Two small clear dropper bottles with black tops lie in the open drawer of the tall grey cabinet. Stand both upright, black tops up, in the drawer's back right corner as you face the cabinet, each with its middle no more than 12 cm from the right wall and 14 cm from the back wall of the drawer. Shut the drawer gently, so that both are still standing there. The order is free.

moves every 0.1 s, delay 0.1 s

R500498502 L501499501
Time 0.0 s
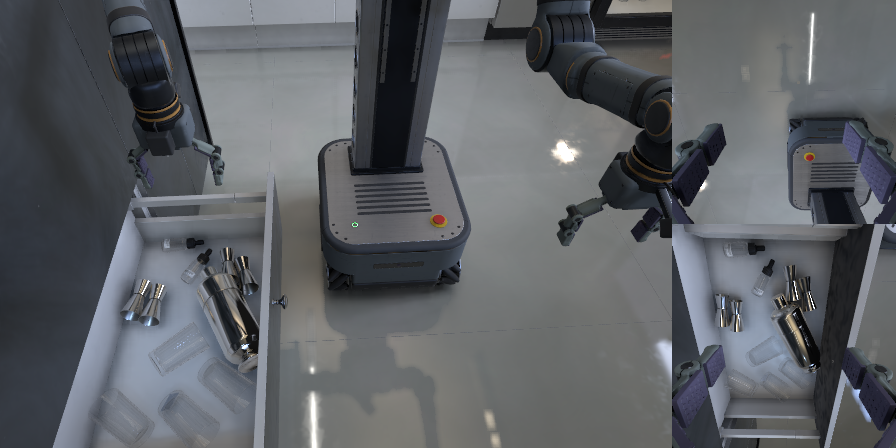C549 R439636392500600500600500505106e418546463 L606636359500600500400500495106e602598438

R500501502e500504501 L500502501
R500508502e500512501 L500509501e500509499
R501516501e500520501 L500517501e500517499
R501520501e500523500 L501521501e500522499
R501517501e500520500 L501518500e500519499
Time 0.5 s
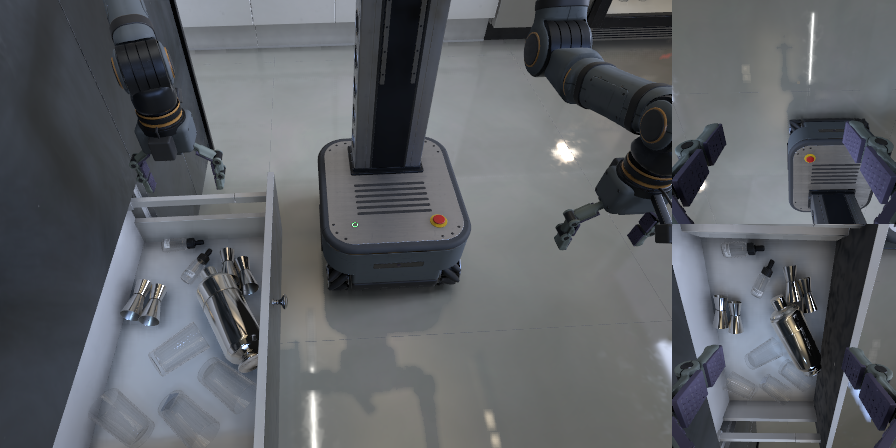C549 R439641392500600500600500505106e418551463 L606641359500600500400500495106e602603438

R500509501e500513500 L501510500
hold
hold
R500499502
hold
hold
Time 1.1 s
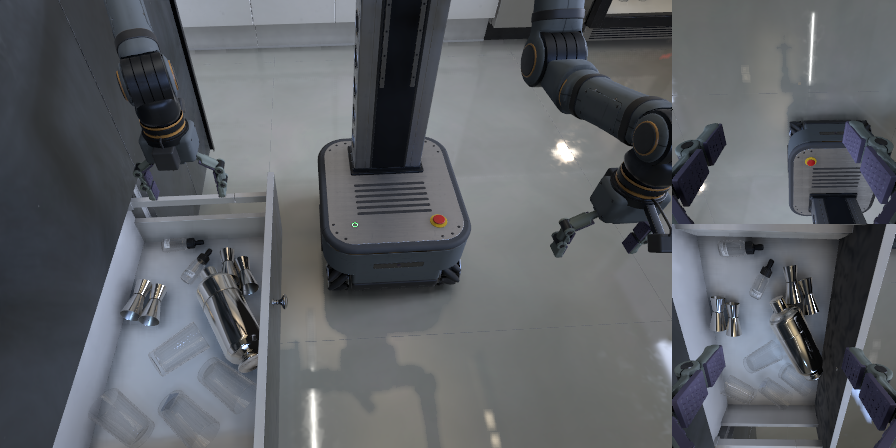C549 R439644392500600500600500505106e418554463 L606643359500600500400500495106e602606438

R500499502
R499503502500501500500
R498509503501503500489
R495520505501506500500
R493530507502508499477
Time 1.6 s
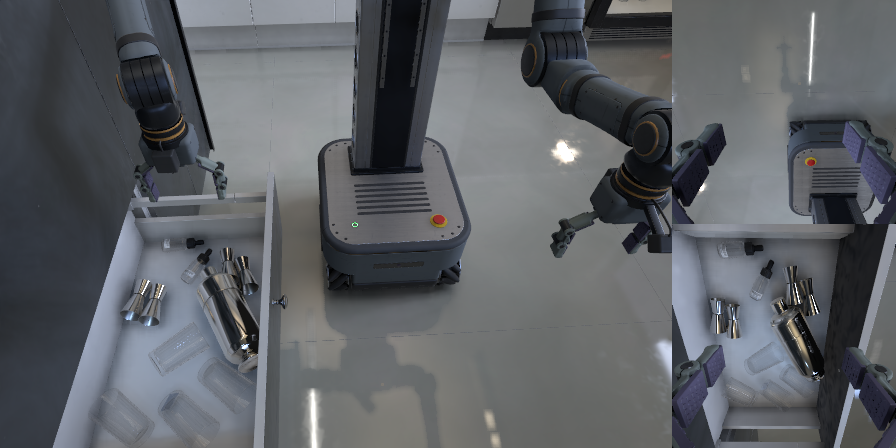C549 R438647392501600501600499502105e420562466 L606644359500600500400500495106e602606438

R490541509503511499500
R488550510505514499474
R488556511505515499500
R488558511505516499482
R487559511505516500500
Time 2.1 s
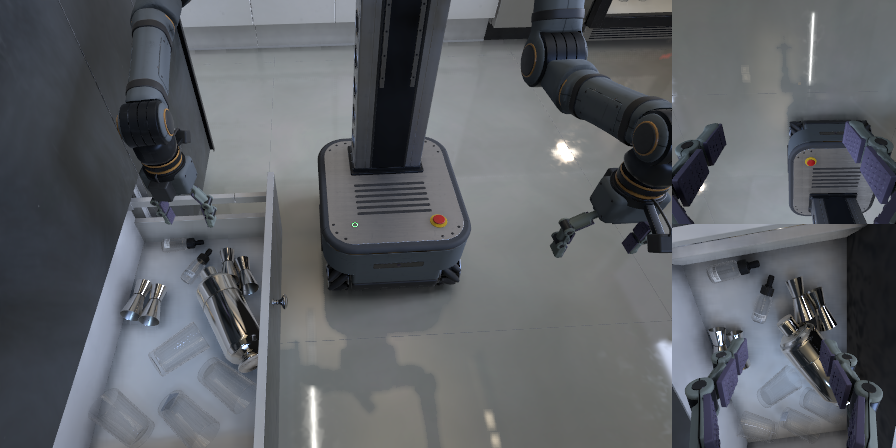C549 R433667396504600507599497483065e432586470 L606643359500600500400500495106e602606438

R487558511505516500484
R488555510505514501500
R489549509505513501488
R490541508504511501500
R492533507503509501500
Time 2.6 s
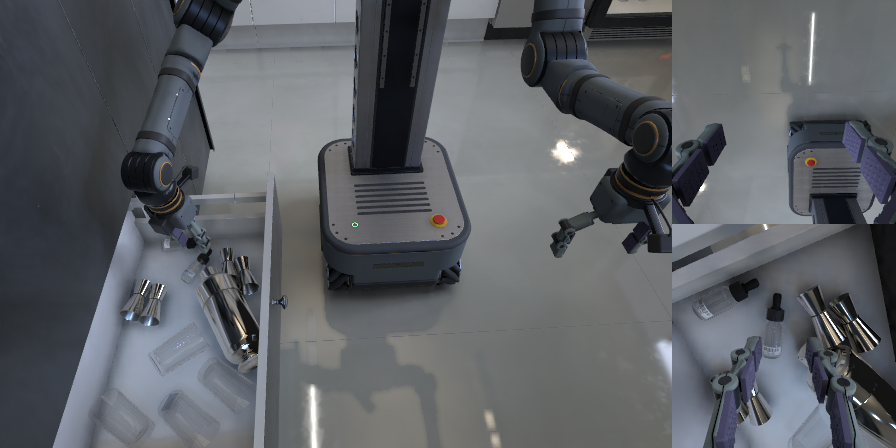C549 R428690400507599514593498463041e445598462 L606644359500600500400500495106e602606438

R494524505502507501500
R496515503
R498507502
R499502502500501501500
R500500501
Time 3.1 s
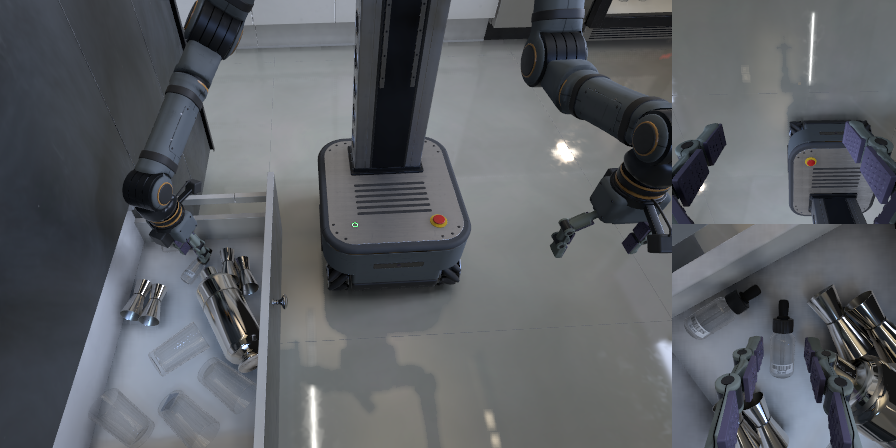C549 R426697401508598516591500458041e448600458 L606644359500600500400500495106e602606438

hold
hold
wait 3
R500497500
hold
hold
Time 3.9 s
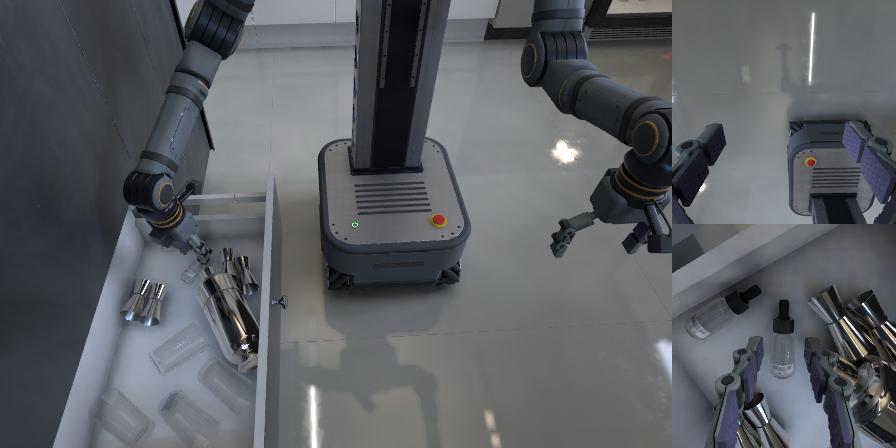C549 R426697401507598516590500457041e448600458 L606644359500600500400500495106e602606438

hold
R500502501
R500507501
R500515501
R500520500
R500522500
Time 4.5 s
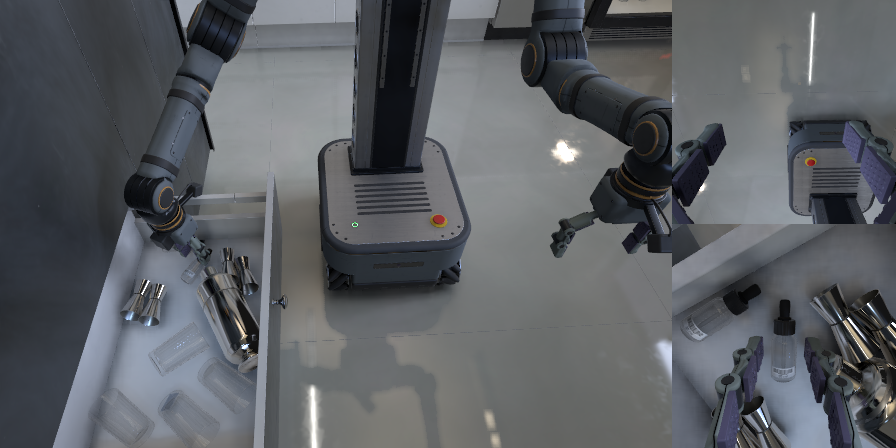C549 R426701401508598516590500457041e451601455 L606644359500600500400500495106e602606438

R501521500
R501516501
R501511501
hold
hold
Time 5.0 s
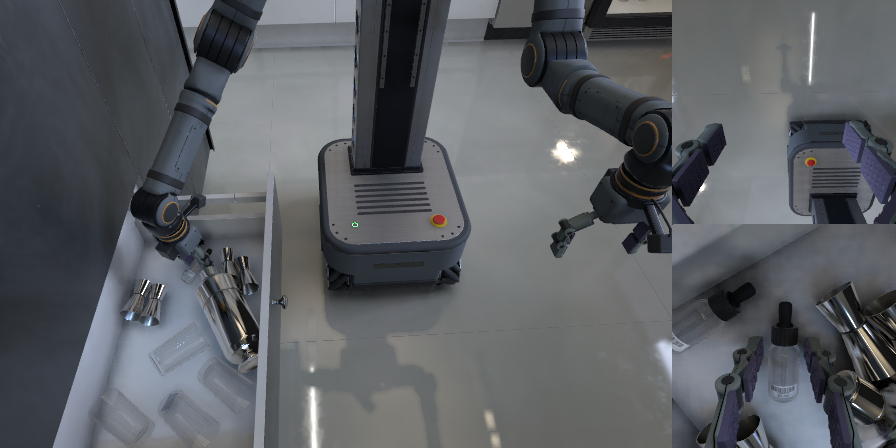C549 R426708401508598516590500457041e454602447 L606644359500600500400500495106e602606438

hold
R501499501500500501485
hold
hold
hold
hold
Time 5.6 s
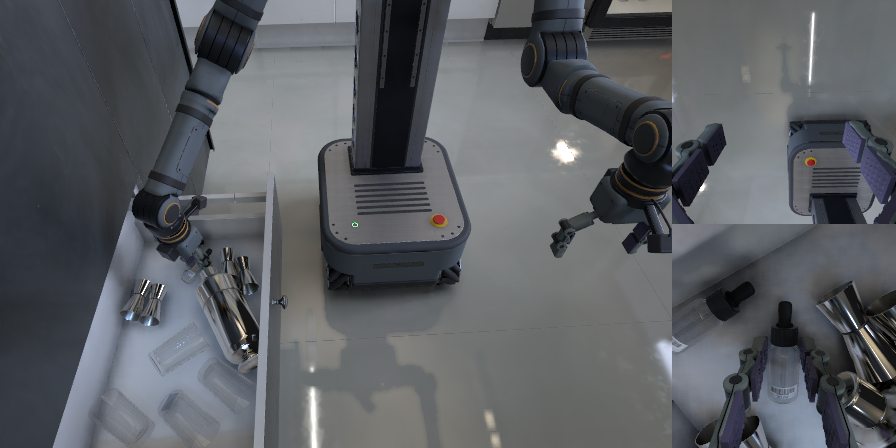C549 R426708401507599516590501457030e455602448 L606644359500600500400500495106e602606438

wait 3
R500493500500498499500
R499486501500496499500
R497472502499491499500
R496460505499487499500
R493449509499482499500
